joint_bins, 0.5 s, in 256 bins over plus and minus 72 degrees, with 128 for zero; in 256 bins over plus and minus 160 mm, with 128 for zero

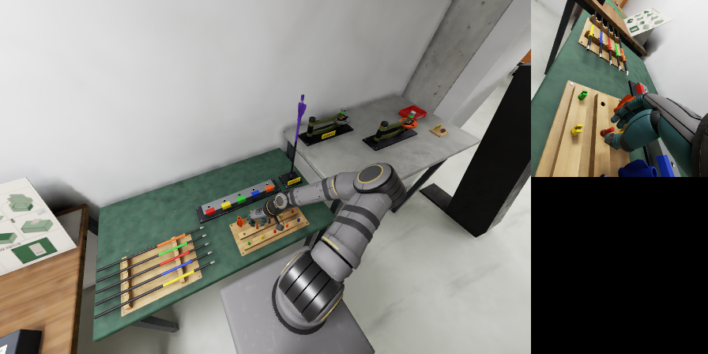R joints 74 67 49 124 -46 11 -55, 386 -16 48, 0 0 -100, 57 82 0, 18, tips 13 23 105, 20 54 106, 5 54 105. Torso joints 588. Base. Camera 10 125 825, 59 -28 -76, -43 -90 0

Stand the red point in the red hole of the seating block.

128 128 128 128 128 128 128 23 128 133 129 128 122 128 128 123 128 128 128 128 128
